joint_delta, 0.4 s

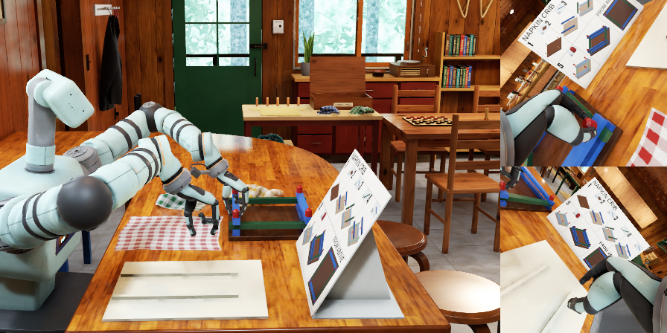R joints 108 72 -71 128 109 -95 103, 459 -125 1149, 0 0 -100, 99 17 0, 18, tips 12 18 105, 13 61 106, 6 36 62. L joints 107 84 -92 123 93 -67 78, 514 223 1078, 0 0 -100, -99 17 0, 6, tips 13 -25 104, 13 -51 105, 6 -37 57. Torso joints 260. Base. Camera 596 -1439 1626, -3 97 -24, 100 3 0

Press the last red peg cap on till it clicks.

R500501500501500500500501t500499500i500501500m500500500 L503501501500505496500494t500492498i501507498m500500496 B500500500
